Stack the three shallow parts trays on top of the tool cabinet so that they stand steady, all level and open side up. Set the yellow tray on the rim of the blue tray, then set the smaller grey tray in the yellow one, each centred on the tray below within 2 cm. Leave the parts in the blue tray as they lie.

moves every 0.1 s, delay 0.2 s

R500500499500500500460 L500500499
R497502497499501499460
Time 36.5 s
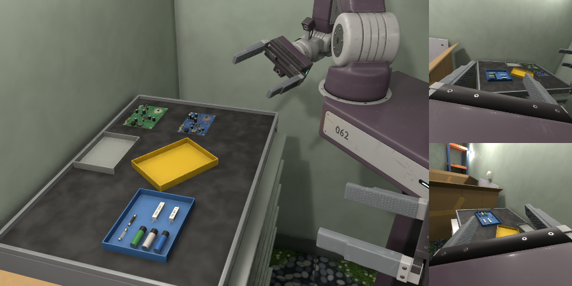C533 R517595469426507433437458566110e567528506 L537596355415507552552507585110e590529308

R492506494496502496460
R484513488494502492460
R476521482493502487460
R471527478495502483500 L499500500
R470530477499501481500
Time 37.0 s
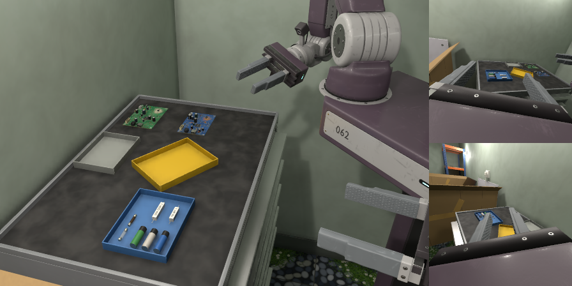C533 R512599465425508434436468570030e565530507 L537596355415507552552507585110e590529308

R472530477503500481500
R475529479506499481500
R478528481509499482500
R480527483511499482500
R482527485511500483500
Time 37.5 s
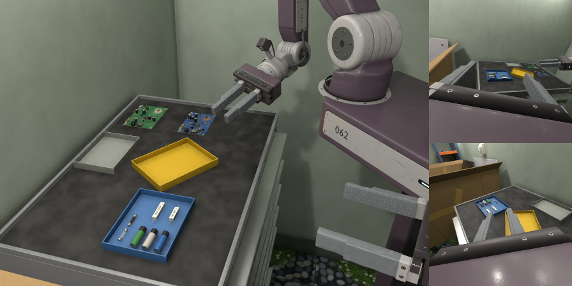C533 R497615454432533435429489569030e545529502 L536596355415507552552507585110e590529308

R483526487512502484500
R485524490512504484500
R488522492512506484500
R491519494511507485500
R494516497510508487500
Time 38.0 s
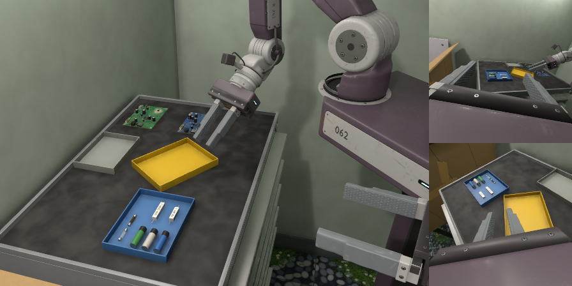C533 R488629447445564446428498569030e528522484 L536596355415507552552507585110e590529308

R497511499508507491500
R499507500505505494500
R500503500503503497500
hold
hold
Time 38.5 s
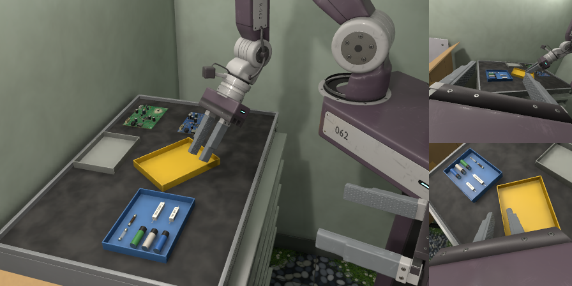C533 R485636445453579461436500577030e522518470 L536596355415507552552507585110e590529308

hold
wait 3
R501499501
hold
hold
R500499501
